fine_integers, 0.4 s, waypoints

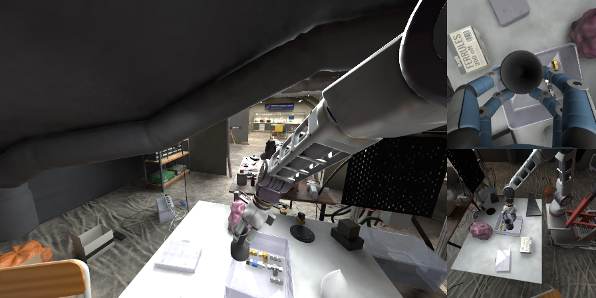R 772 245 940, 12 31 -94, 94 -33 1, 46, tips 18 -31 147, 18 32 147, -18 19 145, -18 -19 145. Base. Camera 332 212 1336, 95 23 -21, 24 -97 0
77193,24475,94013,-23844,-16916,-4151,4639,1820,-3058,14726,1842,3182,14722,-1842,1912,14510,-1842,-1910,14510,0,0,0

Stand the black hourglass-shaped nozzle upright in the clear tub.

76011,22554,93559,-23854,-16933,-4072,3087,1824,-1624,14307,1742,977,14114,-1842,1114,14160,-1842,-1114,14161,-53,14,4
